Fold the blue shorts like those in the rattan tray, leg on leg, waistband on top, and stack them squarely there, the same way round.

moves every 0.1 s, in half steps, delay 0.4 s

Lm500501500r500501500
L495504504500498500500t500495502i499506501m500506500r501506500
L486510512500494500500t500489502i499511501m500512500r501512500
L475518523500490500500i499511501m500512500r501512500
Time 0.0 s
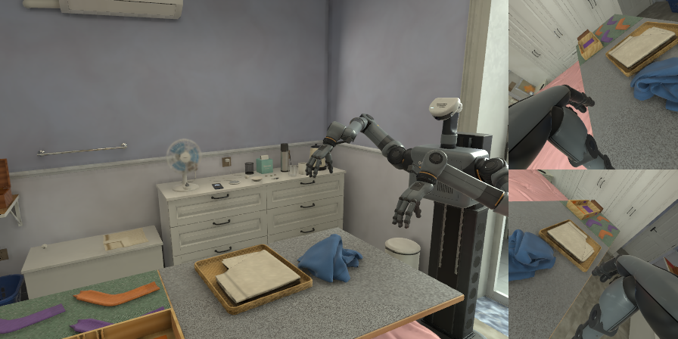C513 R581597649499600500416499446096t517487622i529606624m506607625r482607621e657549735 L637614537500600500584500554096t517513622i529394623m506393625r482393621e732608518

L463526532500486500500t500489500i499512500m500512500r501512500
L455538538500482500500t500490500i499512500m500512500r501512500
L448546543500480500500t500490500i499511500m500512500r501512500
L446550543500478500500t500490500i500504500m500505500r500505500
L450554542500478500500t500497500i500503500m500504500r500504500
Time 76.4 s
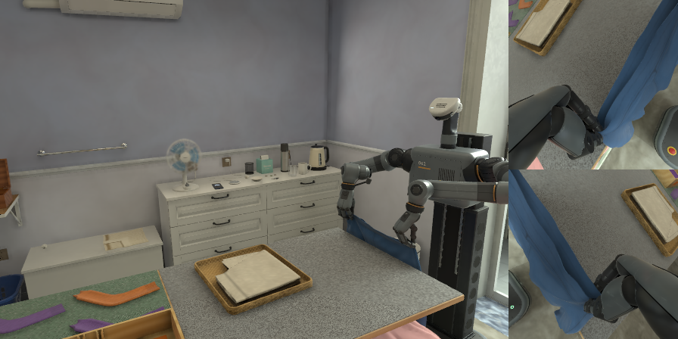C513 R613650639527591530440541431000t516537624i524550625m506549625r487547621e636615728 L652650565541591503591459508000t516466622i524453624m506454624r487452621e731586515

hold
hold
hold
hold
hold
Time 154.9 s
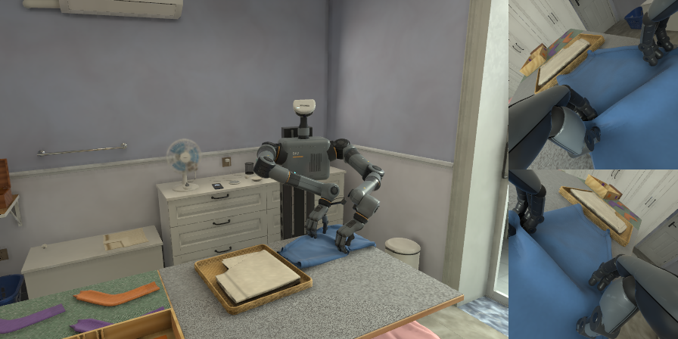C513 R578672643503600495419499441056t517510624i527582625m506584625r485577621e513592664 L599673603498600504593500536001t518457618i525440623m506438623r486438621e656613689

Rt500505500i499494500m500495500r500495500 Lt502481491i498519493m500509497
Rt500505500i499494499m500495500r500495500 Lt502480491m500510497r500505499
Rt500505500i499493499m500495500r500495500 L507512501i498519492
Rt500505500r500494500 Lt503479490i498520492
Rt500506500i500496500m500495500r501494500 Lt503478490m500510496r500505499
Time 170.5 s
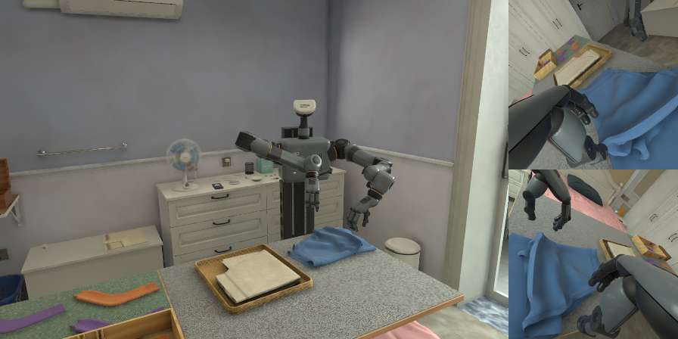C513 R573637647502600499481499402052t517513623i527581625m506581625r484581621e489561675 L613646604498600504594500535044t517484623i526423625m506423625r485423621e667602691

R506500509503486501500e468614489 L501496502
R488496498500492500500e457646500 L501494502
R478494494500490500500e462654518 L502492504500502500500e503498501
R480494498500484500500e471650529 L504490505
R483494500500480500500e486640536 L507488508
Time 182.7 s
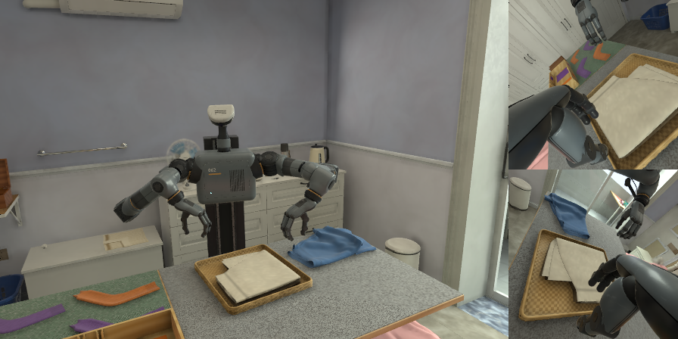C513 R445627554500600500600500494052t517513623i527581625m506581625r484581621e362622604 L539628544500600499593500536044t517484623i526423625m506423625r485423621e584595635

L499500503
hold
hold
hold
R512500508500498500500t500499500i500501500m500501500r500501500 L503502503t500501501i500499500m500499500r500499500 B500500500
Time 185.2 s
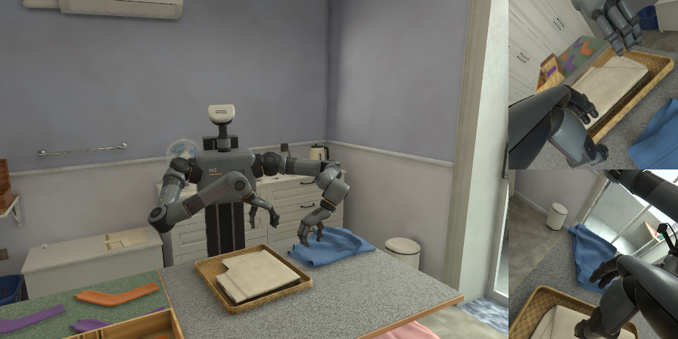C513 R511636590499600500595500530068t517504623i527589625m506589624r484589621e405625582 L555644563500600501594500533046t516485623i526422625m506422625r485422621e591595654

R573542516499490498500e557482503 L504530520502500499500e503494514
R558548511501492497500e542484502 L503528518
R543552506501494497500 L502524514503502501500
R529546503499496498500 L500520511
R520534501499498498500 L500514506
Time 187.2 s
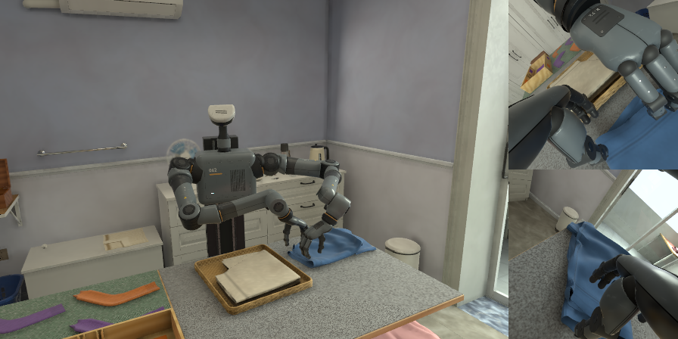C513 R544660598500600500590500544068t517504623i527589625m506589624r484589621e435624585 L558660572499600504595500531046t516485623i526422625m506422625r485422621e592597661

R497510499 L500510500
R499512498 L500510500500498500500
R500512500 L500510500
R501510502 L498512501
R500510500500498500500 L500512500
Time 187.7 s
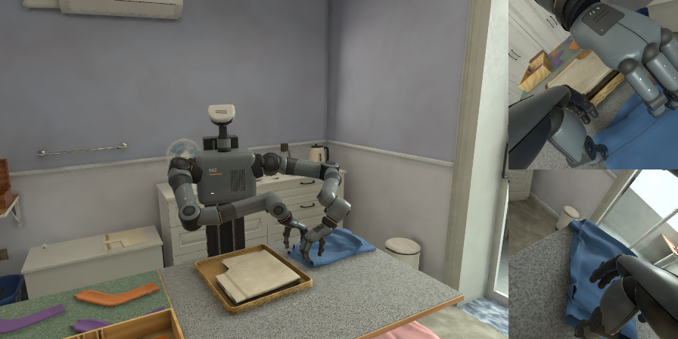C513 R544663598500600500590500544068t517504623i527589625m506589624r484589621e434625586 L558663571499600504595500531046t516485623i526422625m506422625r485422621e592599660

R498510501 L500510500
R498512501 L500510500
R500512500 L500510500
R500512500 L500510500
R500510500 L498512501
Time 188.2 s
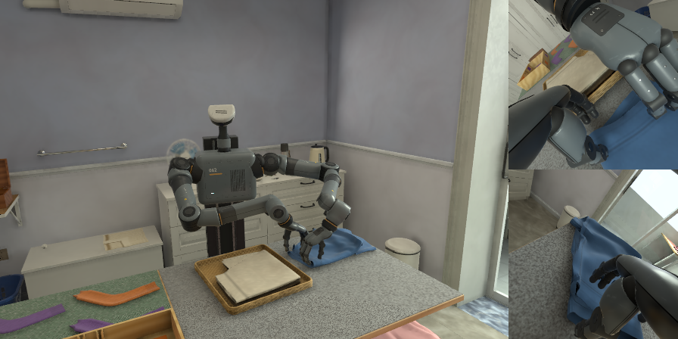C513 R544666598500600500589500545068t517504623i527589625m506589624r484589621e434626586 L558667571499600504595500532046t516485623i526422625m506422625r485422621e592600660

R500510500 L498512501
R500510500 L500510500
R498512501 L500510500
R498512501 L500512500
R500512500 L500512500
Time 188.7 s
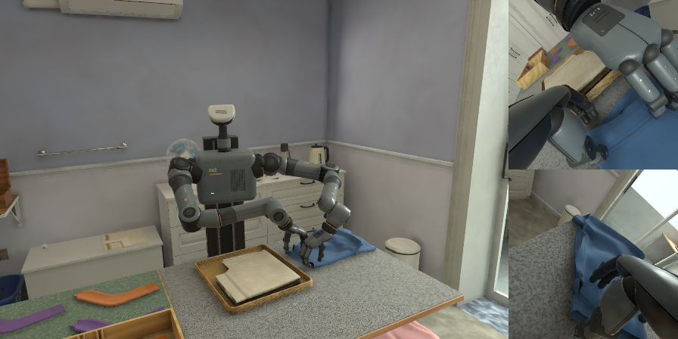C513 R544669598500600500589500545068t517504623i527589625m506589624r484589621e434627587 L558670572499600504595500532046t516485623i526422625m506422625r485422621e591602660

R500512500 L500512500
R499514498 L501514502
R500500500 L502500499
Ri500501499 Lt501499501
L502502499
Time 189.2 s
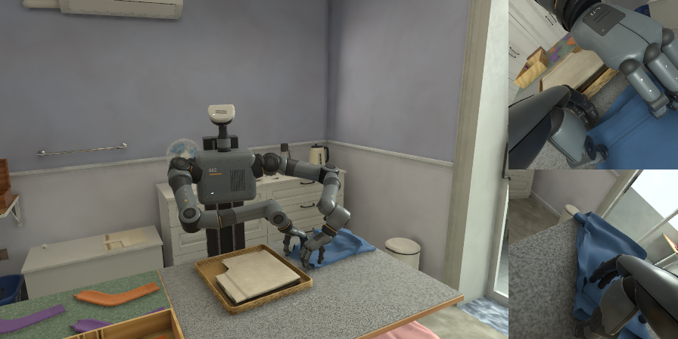C513 R544672598501600500589499545068t517504623i527588625m506589624r484589621e434628588 L558672571499600503595500532046t517485623i526422625m506422625r485422621e591603659

hold
Ri500501500m500501501
hold
R499502498
R499504498 L501504502
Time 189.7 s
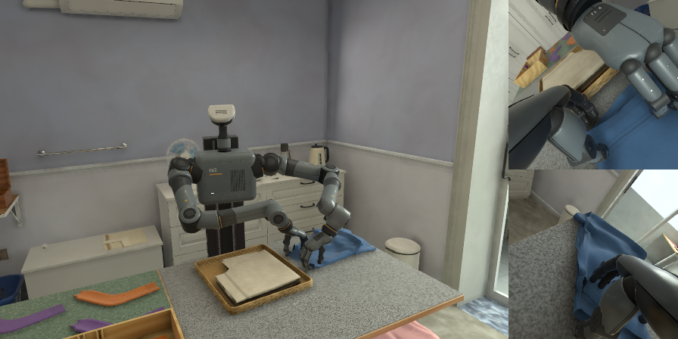C513 R544672598500600500589499545068t517504623i527589624m506589624r484589621e434628588 L558672571499600503595499532045t517484624i526422625m506422625r485422621e591603659

L501506502
R500506500i500501501 Lt500500499
hold
Ri500500501
Rm500501500
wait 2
Rt500505500i500500499m500497500r500497500 L500504500t500497501i500503500m500504500r500504500
Rt500506500i500499499m500495500r500496500 Lt500495501i500505500m500506500r500505500
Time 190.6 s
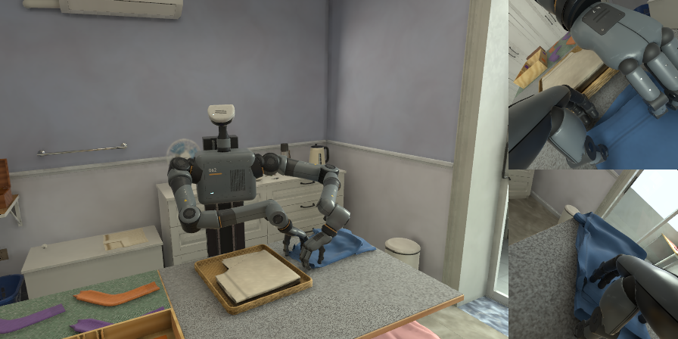C513 R544672598501600500589499545069t517504623i527589625m506589625r484589621e434628588 L558672571499600503595499532046t517484623i526422625m506422625r485422621e591603660

Rt500506500i500498499r500496500 Lr500506500
Rt500505500i500495500m500495500r500496500 Lt500495500i500505500m500506500r501506500
Rt500505500i499494500m500495500r500495500 Lt500494500i500505500m500506500r501506500
Rt500504500i499494500m500495500 Li500505500m500506500r501506500
Rt500504500i499494500m500495500r500495500 Lt501493500i500505500m500506500r501506500
Rt500504500i499494500m500495500r500495500 Lt501498500i500505500m500506500r501506500
R497506497m500495500r500495500 Li500505500m500506499r501506500
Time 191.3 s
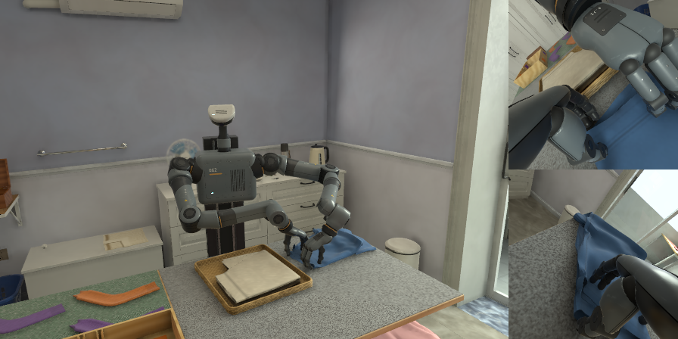C513 R544672598501600500589499545059t517511623i527587624m506586624r484584621e434629588 L559672572500600503595499532037t516482624i526428625m506430625r485429621e591603660

Rt500503500i500495500m500495500r500495500 Lt500499499i500505500m500506499r501506500
R497508497t500503500i500495500m500495500r500495500 Li500505500m500506500r501506500
Rt500503500m500495500r501494500 L498506501i499505500r501506499
Rt500503500i500495500r501494500 Li499506500m500505500r501506499
Rt500503500m500495500r501494500 L498506501i499506500m500505500r501506500
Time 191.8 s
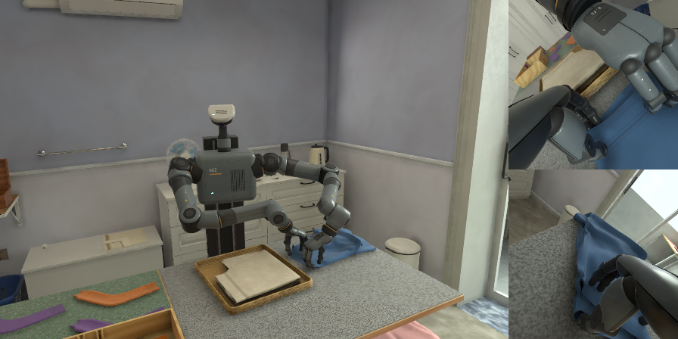C513 R544672598501600500589499545048t517517623i527581625m506581624r485578621e434629588 L559672572500600503595499532028t517482624i525436625m506439625r486439621e591603660

Rt500503500i500495500r501494499 Li499506500m500505500
Rt500503500i500495500m500495500r501494499 Li499506500m500505500r500505500
Rt500503500m500495500r501494500 L499508498i499507499m500505500r500504499
Rt500504500i500495500m500495500 Lt501493500i500503499m500501499
Ri499495500m500495500r500495500 L500506500t502478496i499509496m500504497
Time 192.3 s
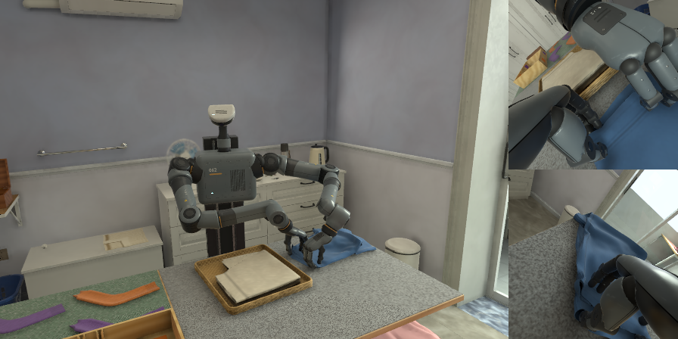C513 R544672598501600500589499545041t517520623i526577625m506578624r485569621e434629588 L558672572500600503595499532020t516483624i524444625m506447625r487448621e591603660

Rt500504500i499494500m500495500r501494500 Lt503465491i499515493m500508496
Rt500504500i499494500m500494500r501494499 Lt504460486i499517491m500511495
Rt500504500i499493500r501494500 Lr500501500
Rt500504500i499493499m500494499r501494500 L497506499t504466486i499515491
Rt500504500i499492499m500499499r500495500 Lt504467486i499517491
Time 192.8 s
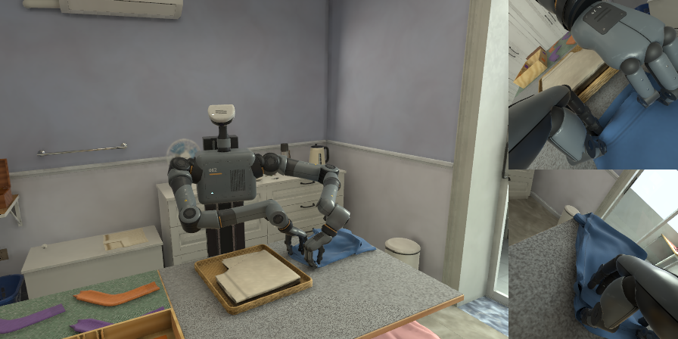C513 R544672598501600500589499545034t517524624i526574625m506575625r486562621e434629588 L558672572500600503595499532004t517475623i523457622m506452623r487451621e591603660

Rt500504500i499492499r501494499 Lt504467486
R496508495t500505500i500498499m500501500r501494499 L497506499
Rt500505500i500498499r500494500 Lt504467486
Rt500505499
Rt500506500i500499500
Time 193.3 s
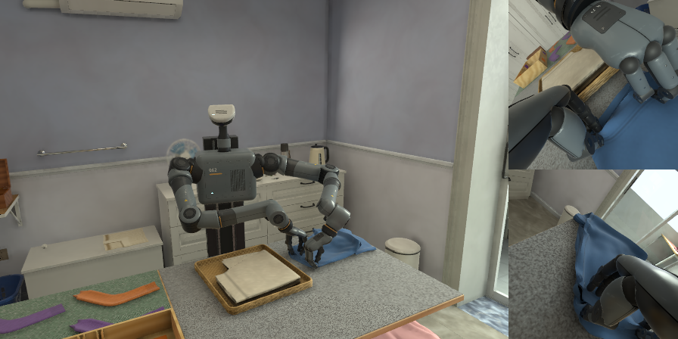C513 R544672598501600500589499545024t517529624i526569625m506572624r487554621e434629588 L559672572499600503595499532000t517469622i523454623m506456623r487452621e591604660

hold
Rt500505500 L497508499
Rt500506499
Rt500506499 L497506499
Rt500506499
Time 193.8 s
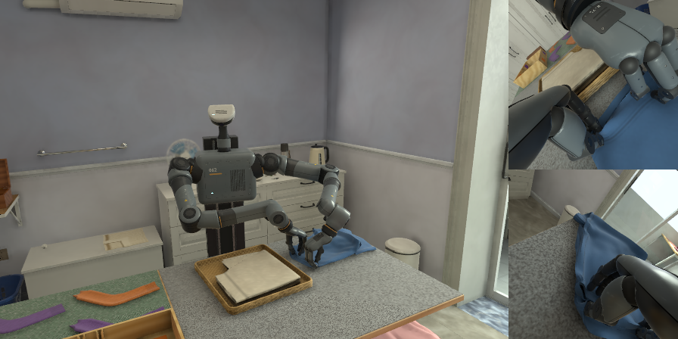C513 R544672598501600500589499545020t516535624i526570625m506572624r487548621e434629588 L558672572500600503595499532000t517469623i523454623m506456623r487452621e591604660

hold
Rt501505500
Rt501505500
Rr500502500
Rt502515494i499490498m500495499r499516499
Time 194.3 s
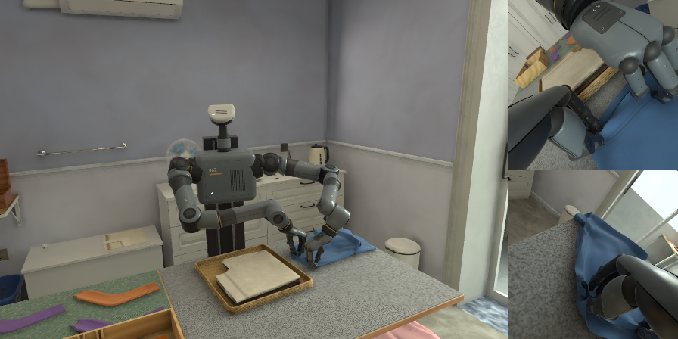C513 R544672598501600500589499545014t516540624i526570625m506573624r487548622e434629588 L558672572500600503595499532000t517469623i523454623m506456623r487452621e591604660

Rt504527487i499482495m500491498
R498506496t505532482i498477493m500489497r499512500 L499508498
Rm500490497
R496508495 L497506499
Rt506525485 Lt504467486
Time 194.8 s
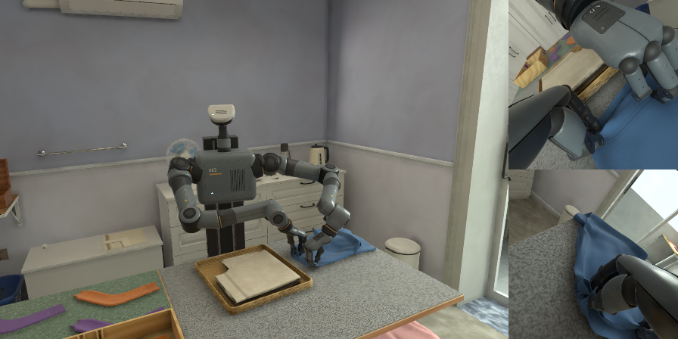C513 R544672598501600500589499545006t517548623i525569625m506572624r487555621e434629588 L558672572500600503595499532000t517469623i523454623m506456623r487452621e591604660

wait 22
R498502496 L499500498
R501492497 L502490499
R504478498 L504476500
R506466500 L507464501
R510456503 L507454501
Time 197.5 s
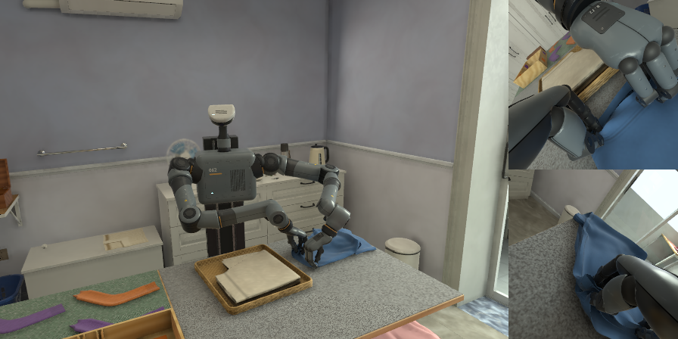C513 R544672598501600500589499545000t516552621i525567625m506570624r486563621e434629588 L558672572499600503595499532000t517469623i523454623m506456623r487452621e591604660

R510450503499502503500 L509450501500502500500
R510446503 L509448501
R509448501 L509448501501500502500
R509448501 L509448501499500503500
R509448501 L509448501500500504500
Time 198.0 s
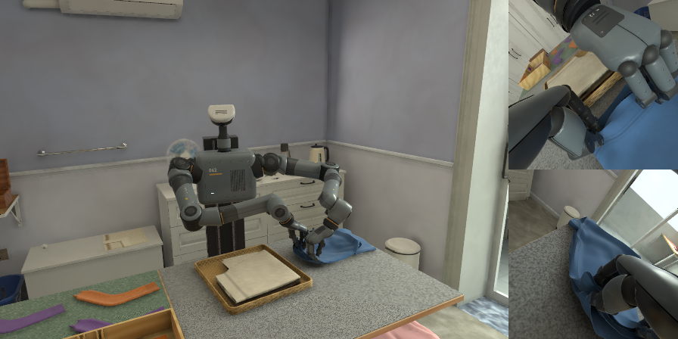C513 R545664598500600500590500545000t515552621i525567625m506569624r486563621e436626587 L560664572499600503595500532000t517468623i523454624m506456623r487453621e592600661

R509448501 L509448501498500505500
R509448501 L511448500498500505500
R509448501 L511448500500500504500e502478504
R509448501 L509448501500500504500e503476501
R506448500e510460487 L507448501498500505500
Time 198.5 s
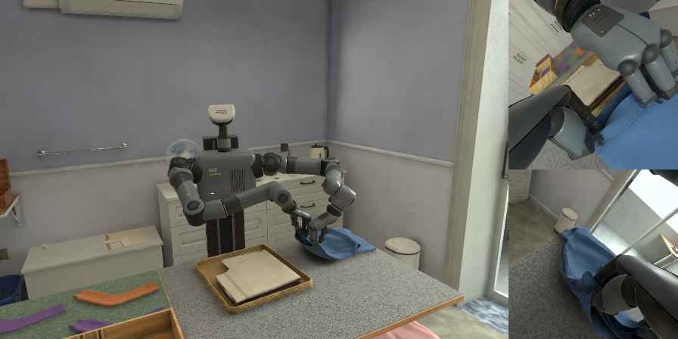C513 R548650598499600500590501544000t515552621i525567625m506569624r486563621e440620585 L562650572497600503595502531000t517468623i523454624m506456623r487453621e592594662

R506448500e508448484 L509448501499500507500
R508446499e511452489 L508448499
R508450499 L506450500500500504500
R508448499 L508446499498500505500
R506448500e510456494 L508448499498500505500
